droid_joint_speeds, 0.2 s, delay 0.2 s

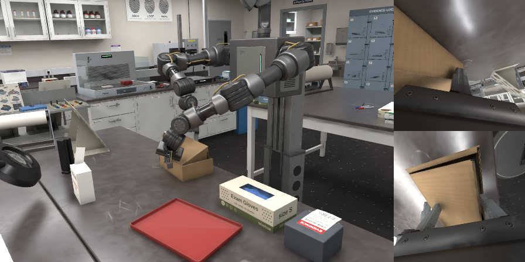R joints 88 9 -113 101 -59 -17 89, 488 -35 101, 17 14 -97, -98 0 -18, 91. L joints 73 9 -110 52 -30 34 17, 603 -13 65, -10 -71 -70, 80 -48 37, 0. Torso joints 937. Base. Camera 1117 1215 582, -46 -84 -28, -87 49 -4

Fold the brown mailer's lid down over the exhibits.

[-0.02, 0.00, 0.03, -0.16, -0.02, 0.42, -0.15, 0.00, -0.01, -0.02, -0.01, -0.05, 0.00, 0.03, 0.00, 1.00, 0.003, 0.000, 0.000, 0.00]
